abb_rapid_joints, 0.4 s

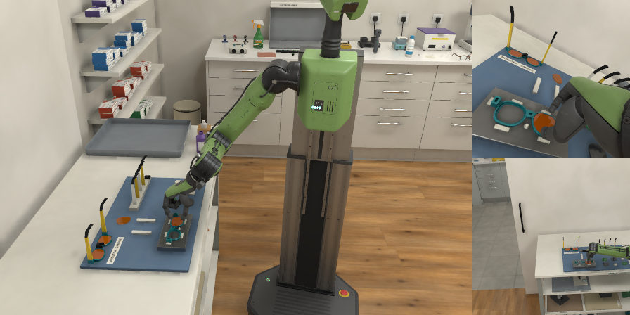R joints -1 38 112 -105 94, 407 -438 63, 11 -1 -99, 2 -100 1, 17, tips 15 24 124, 16 70 126, 6 44 74, -10 40 66. Torso joints 784. Base. Camera 1526 35 915, -86 -21 -46, -24 97 1
MoveAbsJ [-1.2,38.0,111.6,-105.1,93.6], vmax, fine, tool0;
g_MoveTo 17.5;
Set_thumb [15.0,24.2,124.2];
Set_index [15.5,69.6,125.7];
Set_middle [6.3,43.8,73.8];
Set_ring [-10.0,40.3,66.2];
Set_torso [784.2];
Set_base [0.0,0.0,0.0];

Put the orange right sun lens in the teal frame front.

MoveAbsJ [3.9,39.6,105.0,-107.0,94.0], vmax, fine, tool0;
g_MoveTo 15.2;
Set_thumb [15.0,25.4,124.2];
Set_index [15.4,67.5,125.7];
Set_middle [6.2,44.0,73.6];
Set_ring [-10.1,40.6,66.0];
